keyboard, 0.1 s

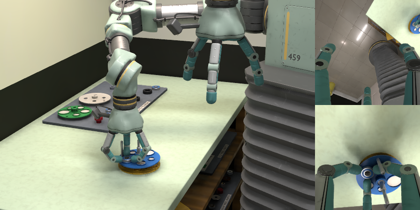R -87 605 1237, 0 100 0, 85 0 52, 28, tips 0 -22 132, 19 10 132, -19 10 132. L 115 308 962, 0 100 0, -70 0 72, 142, tips 0 82 147, 71 -41 147, -71 -41 147. Base. Camera 1430, 0 34 94, 100 1 0

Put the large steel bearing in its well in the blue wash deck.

R> z3
